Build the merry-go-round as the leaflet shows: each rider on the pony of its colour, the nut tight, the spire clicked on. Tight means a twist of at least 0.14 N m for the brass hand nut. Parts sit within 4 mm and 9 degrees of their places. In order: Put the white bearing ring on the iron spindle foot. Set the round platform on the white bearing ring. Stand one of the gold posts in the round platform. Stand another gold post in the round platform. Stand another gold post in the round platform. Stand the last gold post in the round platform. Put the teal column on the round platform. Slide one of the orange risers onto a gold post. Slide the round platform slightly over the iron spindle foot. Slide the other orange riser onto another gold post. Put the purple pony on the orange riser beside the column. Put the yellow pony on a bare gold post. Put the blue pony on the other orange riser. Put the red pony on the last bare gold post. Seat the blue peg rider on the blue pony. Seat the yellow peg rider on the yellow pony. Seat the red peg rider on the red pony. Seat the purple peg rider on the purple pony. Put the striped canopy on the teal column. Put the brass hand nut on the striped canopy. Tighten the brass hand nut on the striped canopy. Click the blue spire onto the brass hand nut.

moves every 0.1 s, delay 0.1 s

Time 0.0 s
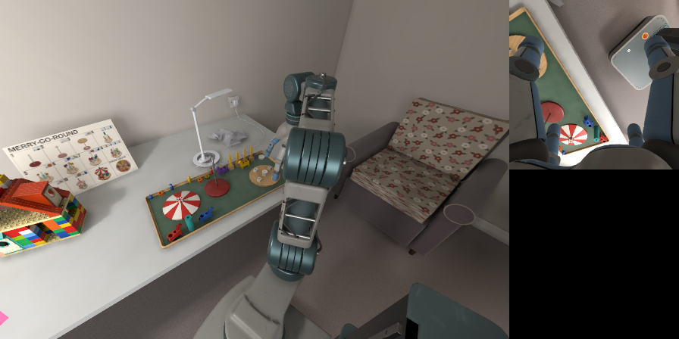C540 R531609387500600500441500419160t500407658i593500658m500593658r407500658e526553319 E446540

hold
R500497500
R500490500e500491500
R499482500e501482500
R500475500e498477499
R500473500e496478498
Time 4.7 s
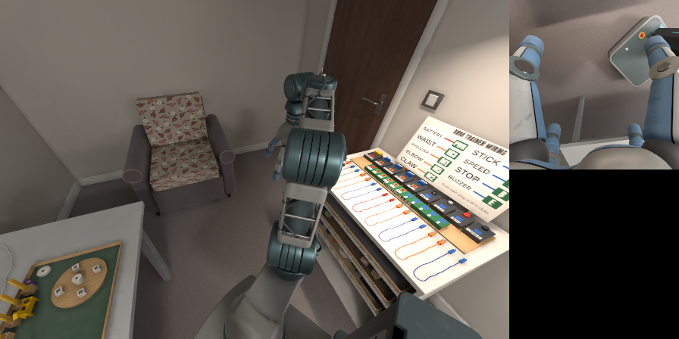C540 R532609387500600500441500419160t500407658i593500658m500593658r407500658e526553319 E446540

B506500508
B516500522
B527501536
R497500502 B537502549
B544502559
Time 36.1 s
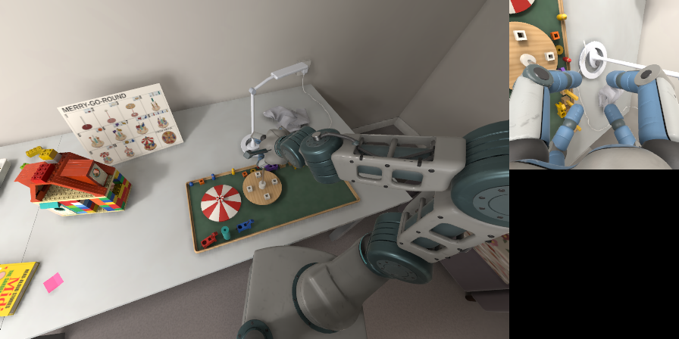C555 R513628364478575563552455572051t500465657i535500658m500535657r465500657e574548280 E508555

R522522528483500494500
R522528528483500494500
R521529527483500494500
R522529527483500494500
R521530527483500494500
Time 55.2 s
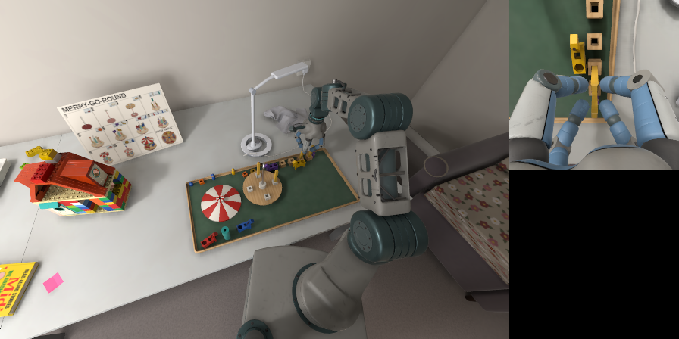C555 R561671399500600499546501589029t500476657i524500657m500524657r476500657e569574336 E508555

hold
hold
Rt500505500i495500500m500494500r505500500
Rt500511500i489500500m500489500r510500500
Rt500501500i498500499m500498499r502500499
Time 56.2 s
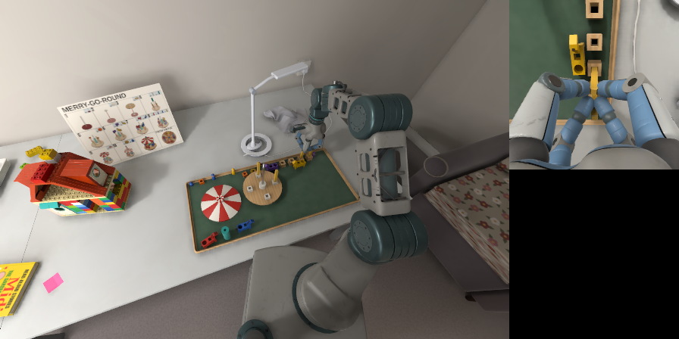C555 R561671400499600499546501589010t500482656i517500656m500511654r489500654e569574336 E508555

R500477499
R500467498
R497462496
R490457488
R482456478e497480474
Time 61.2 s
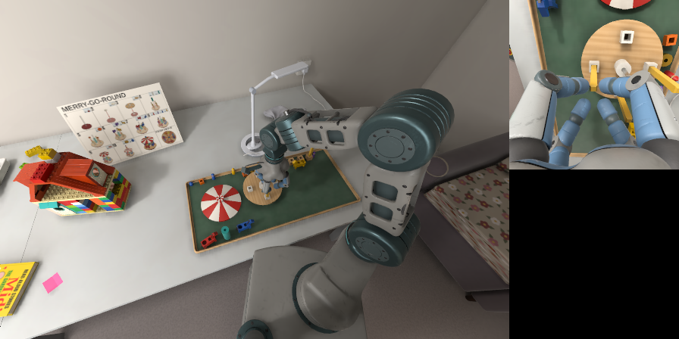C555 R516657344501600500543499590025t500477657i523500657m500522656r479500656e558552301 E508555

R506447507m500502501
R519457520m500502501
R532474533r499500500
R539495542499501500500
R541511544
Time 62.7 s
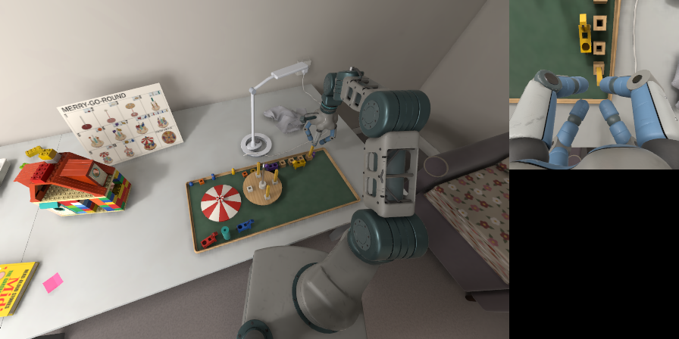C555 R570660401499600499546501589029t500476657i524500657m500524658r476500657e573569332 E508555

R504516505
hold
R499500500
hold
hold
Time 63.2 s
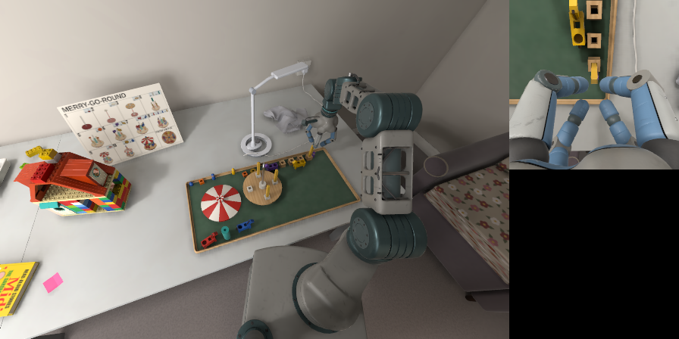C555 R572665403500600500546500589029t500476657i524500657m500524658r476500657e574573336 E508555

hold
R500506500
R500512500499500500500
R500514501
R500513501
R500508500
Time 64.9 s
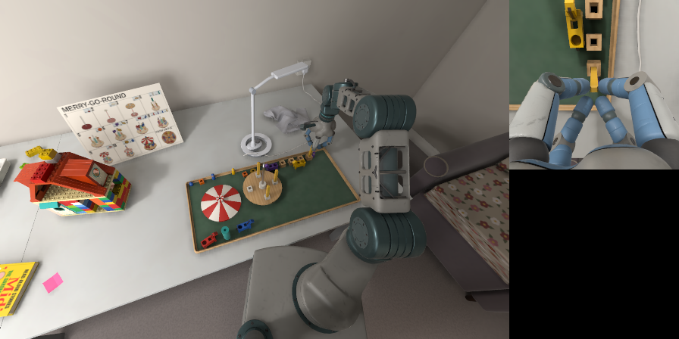C555 R572671403500600499546501589016t500480658i521500657m500515658r485500657e574576338 E508555

Rt500505500i496500500m500499500r501500500
Rt500500501i499500500m500499500
Rt500502499i496500498m500496498r504500499
Rt500506496i490500494m500491495r509500495
R500494500t500507496i489500495m500490495r510500495
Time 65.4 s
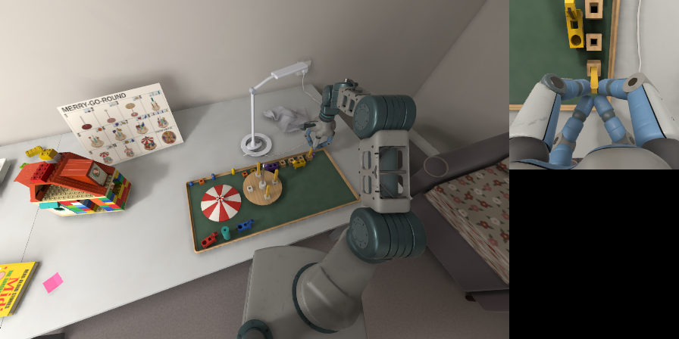C555 R572671403500600499546501589009t500483657i518500656m500511655r489500656e574576338 E508555

R500483500m500491496
R500471500r508500496
R500463500e501490491
R497456499e500489490
R491449498
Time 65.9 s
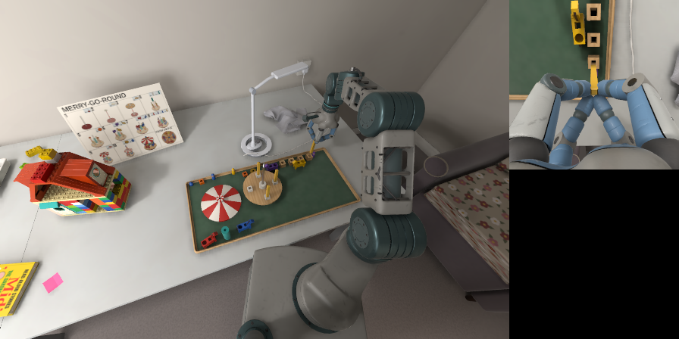C555 R572655403500600500546500589007t500483656i517500656m500509655r489500655e574571334 E508555

R477451495
R461462492
R450475489
R444487487
R442493484
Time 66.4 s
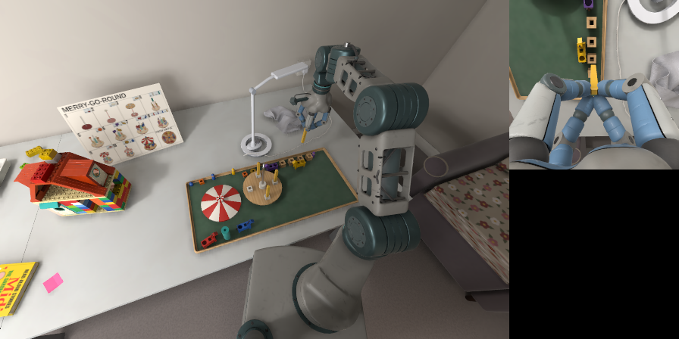C555 R554637399500600500546500589007t500483656i517500656m500509655r489500655e567564329 E508555

R443495481499499500500
R446495476
R449495470e484493485
R453495464500500500500e488493481
R457495459
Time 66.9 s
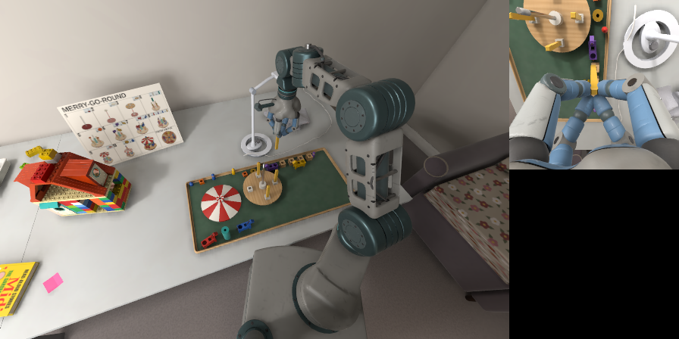C555 R524635386501600499545500589007t500483656i517500656m500509655r489500655e555559323 E508555

R460496455
R464497452
R468505453
R471518457
R477533467
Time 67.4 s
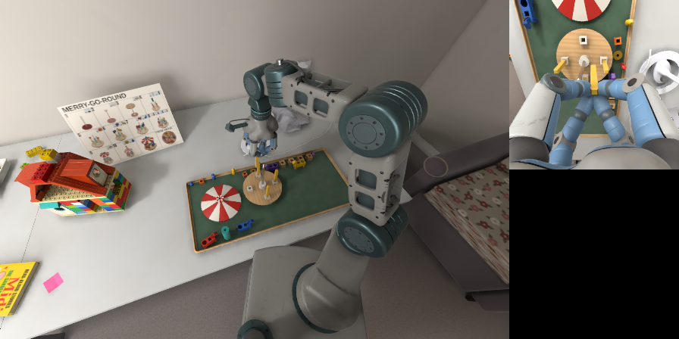C555 R504635361501600500545500589007t500483656i517500656m500509655r489500655e551554310 E508555

R487546480
R495547492
R499537498
R500523500
hold
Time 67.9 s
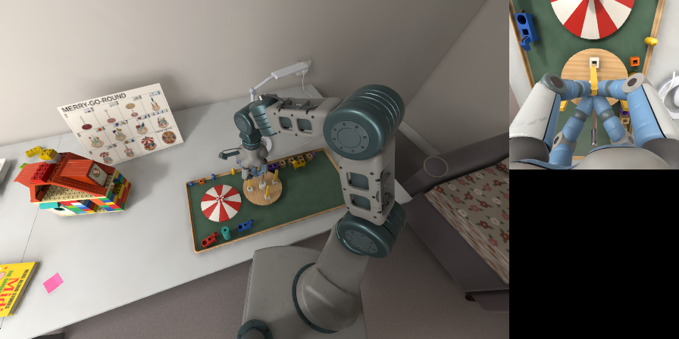C555 R499657353501600499545500589007t500483656i517500656m500509655r489500655e544557312 E508555

hold
hold
R500500500
R500501500501499501500
R501503500501498502500
R501505500502498502500
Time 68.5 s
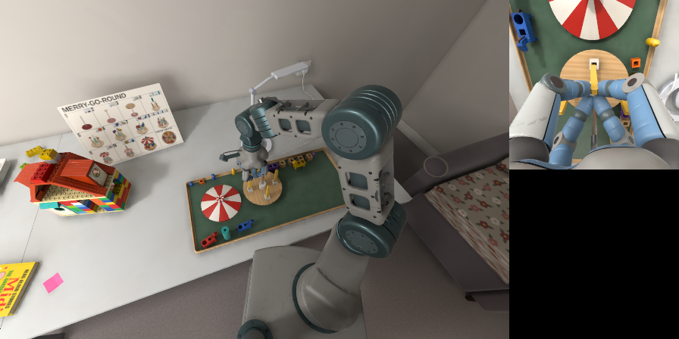C555 R499658354499600500544500590007t500483656i517500656m500509655r489500655e545557311 E508555

R501506500501499502500
R500505500
R500505500
R500506500
R500506500
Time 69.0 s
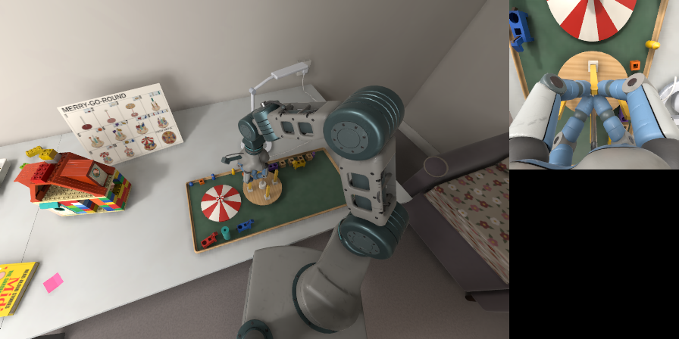C555 R499661354497600501543500590007t500483656i517500656m500509655r489500655e545557311 E508555

R500505500
R500505500
R500504500
R500502500
hold
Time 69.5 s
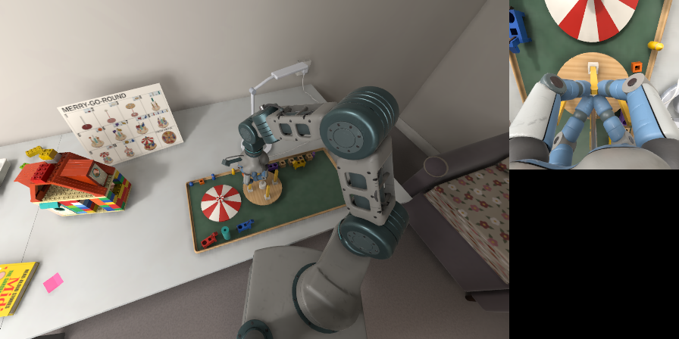C555 R499664354497600501543500590007t500483656i517500656m500509655r489500655e544558312 E508555

Ri490499495
hold
Rt500503499i495500498m500496498r504500498
Rt500501500i501500500m500499500r499500500
Rt500498500i502500500m500502500r498500500
Rt500496500i504500500m500504500r496500500
Rt500491500i508500500m500513500r489500500
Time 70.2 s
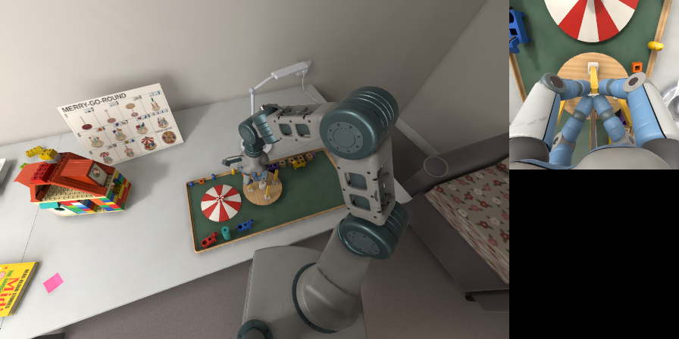C555 R499664354497600501543500590012t500481657i520500657m500512656r487500656e544558312 E508555

Rt500490500i509500500m500513501r489500501
Rt500495500i505500500m500511501r490500501
Ri501500500m500506501
R500493500t500501501m500503501r497500501
R500479499
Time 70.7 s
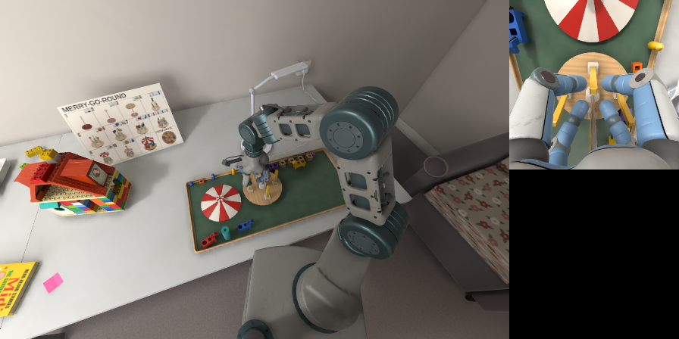C555 R499663354497600501543500590032t500473657i527500657m500525657r475500657e544558312 E508555

R494475488
R484484468500499499500m500501500
R475497453e493497481
R472506447500499499500e488501484
R473512446499499499500i500500501
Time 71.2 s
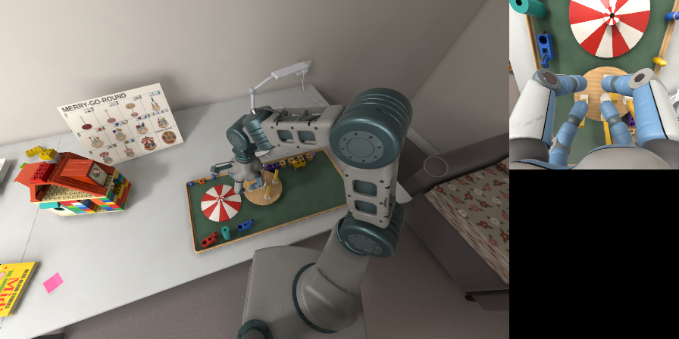C555 R491656339498600502542499591033t500474658i526500657m500526657r474500658e545554305 E508555

R472513445499499499500
R472514445499498499500
R473516447
R479519458499499500500
R488523475
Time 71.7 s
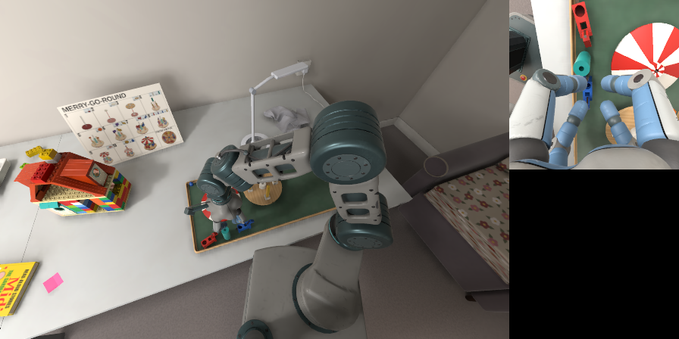C555 R476665308500600501540499592033t500474658i526500658m500526657r474500658e532556298 E508555

R495519490
R499509498
hold
hold
hold
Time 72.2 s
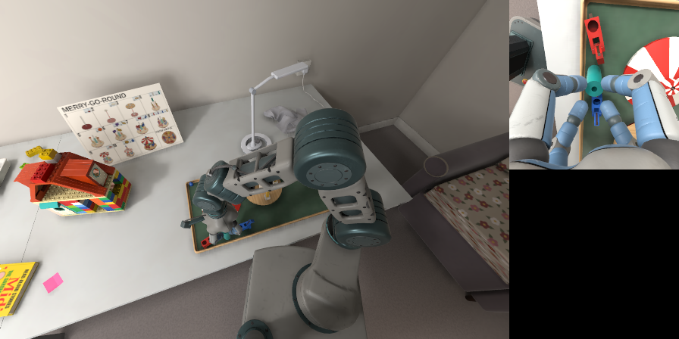C555 R474670305500600500540500592033t500474658i526500658m500526657r474500658e528558297 E508555

hold
R500507500
R500514500
R500517500
R500515500
R500509500
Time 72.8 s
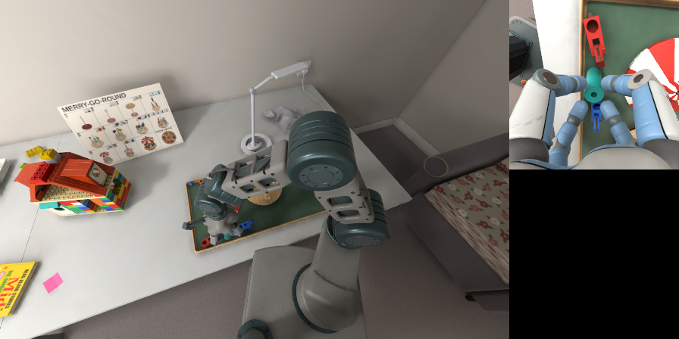C555 R474676305500600500540500592033t500474658i526500658m500526657r474500658e524560298 E508555

hold
hold
hold
Rt500506500i494500500m500495500r505500500
hold
Rt500506500i494500500m500495500r505500500
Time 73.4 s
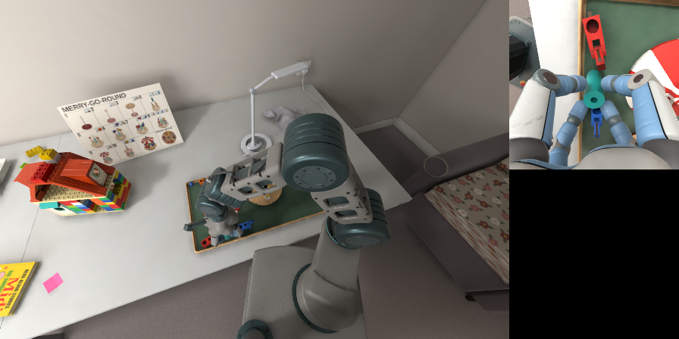C555 R474678305500600500540500592029t500476658i524500658m500524657r476500658e524560298 E508555

Rt500505500i494500500m500495500r506500500
Rt500503498i495500498m500496498r504500498
Rt500506497i491500495m500491496r509500496
Rt500508495i486500492m500487493r513500493
Ri487500493
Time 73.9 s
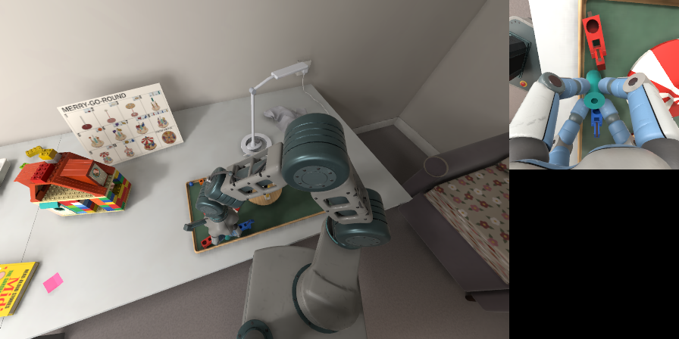C555 R474678305500600500540500592024t500479658i521500658m500522658r478500658e524560298 E508555

R500493501i488500494
R500481501
R504467506
R511457515
R518456526
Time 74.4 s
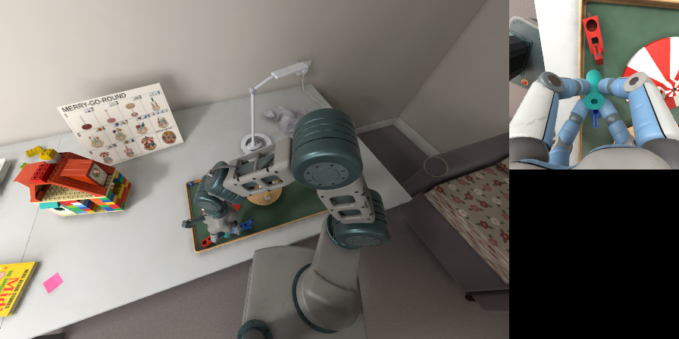C555 R475667307500600500540500592022t500480657i520500657m500521657r479500657e533555298 E508555

R523461534
R527465539
R528467541
R528467541
R528467541
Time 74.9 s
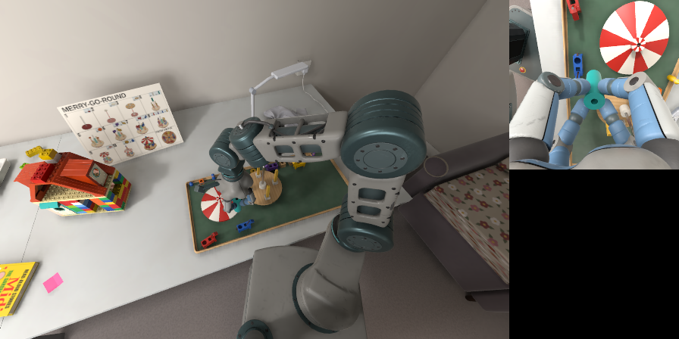C555 R489647327499600500540500592022t500480657i520500657m500521657r479500657e549550299 E508555

R528467541
R528467541
R527468541
R526469540
R522478532
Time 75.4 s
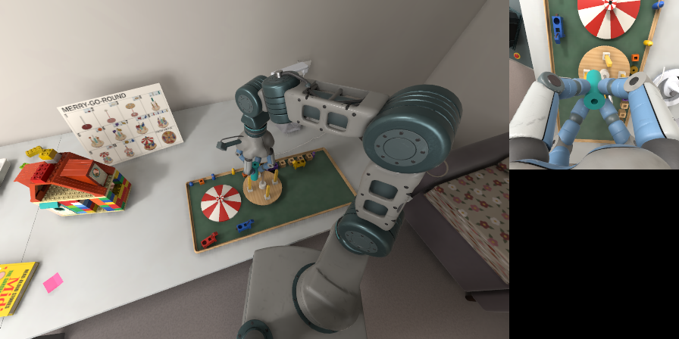C555 R502630347499600500540500592022t500480657i520500657m500521657r479500657e556550301 E508555

R514494521
R507504512
hold
hold
R500500499
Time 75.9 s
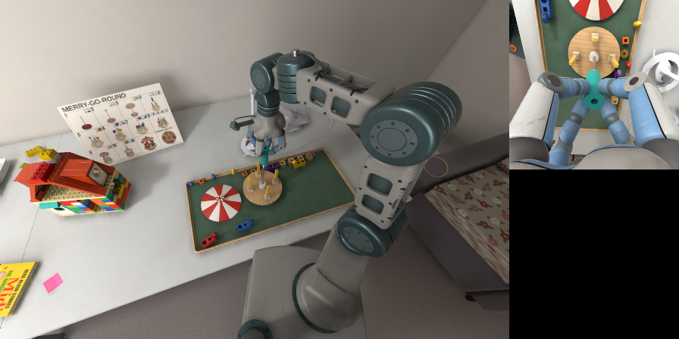C555 R509626357500600500540500592022t500480657i520500657m500521657r479500657e557550303 E508555

hold
R500501500501499499500
R499502500
R499504499502500498500
R500505499
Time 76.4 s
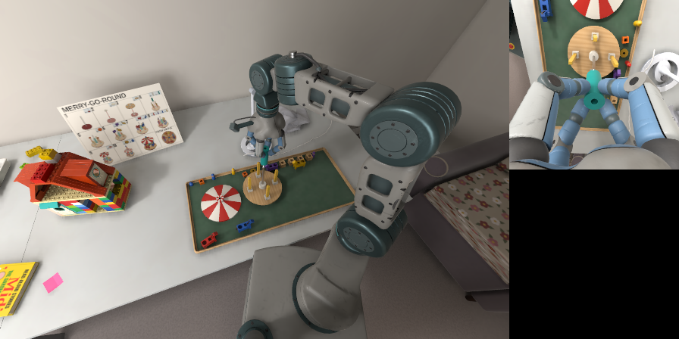C555 R509627357501600501539499592022t500480657i520500657m500521657r479500657e556550303 E508555

R499504499
R500504500
R500505500
R500505500
R500503500
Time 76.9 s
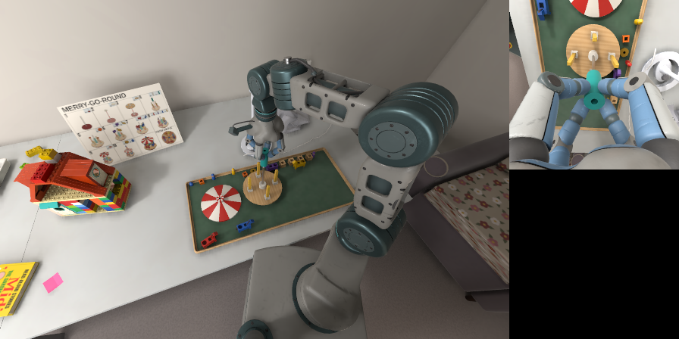C555 R509629357502600502539497592022t500480657i520500657m500521657r479500657e555550303 E508555

hold
hold
R501511500
R501523500
R500529500e498507505
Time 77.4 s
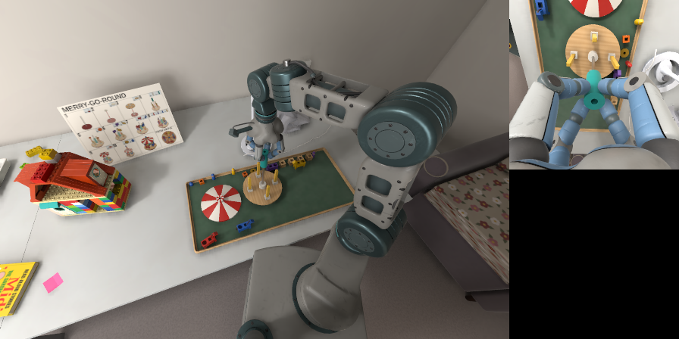C555 R509632357502600502539497592022t500480657i520500657m500521657r479500657e555551304 E508555

R500530499
R501530499
R500531500
R500531500
R500530500t500506498
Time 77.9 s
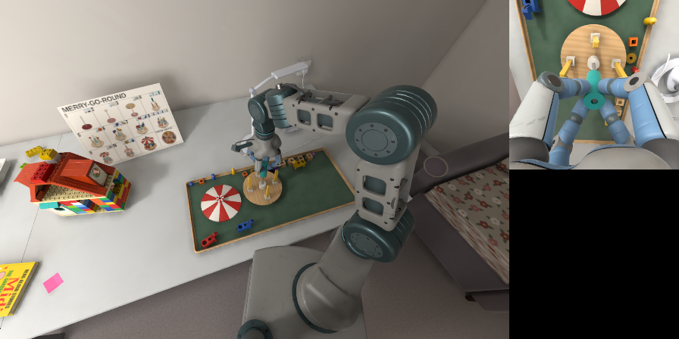C555 R509648357502600502539497592022t500480657i521500657m500521657r479500657e553554307 E508555

R500528500
R501525499
R501518500
R500512500
R500506500
